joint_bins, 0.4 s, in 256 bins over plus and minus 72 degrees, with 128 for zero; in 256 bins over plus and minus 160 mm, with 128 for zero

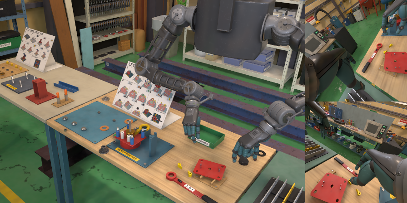R joints 19 30 -69 117 -9 -65 80, 388 24 170, 9 30 -95, 99 7 12, 17, tips 15 24 124, 15 69 125, 7 43 74, -10 40 66. L joints 44 71 -72 113 67 -35 0, 462 256 208, -1 -2 -100, -73 68 0, 50, tips 15 -2 124, 15 -90 125, 6 -44 75, -10 -40 66. Torso joints 604. Base. Camera 1477 423 947, -77 -44 -46, -51 86 2

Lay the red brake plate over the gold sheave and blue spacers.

124 128 127 120 122 137 131 46 128 128 128 128 128 128 128 128 128 128 128 128 102 126 136 139 67 132 199 61 128 116 128 128 142 128 128 128 128 128 128 128 128 128 128 128
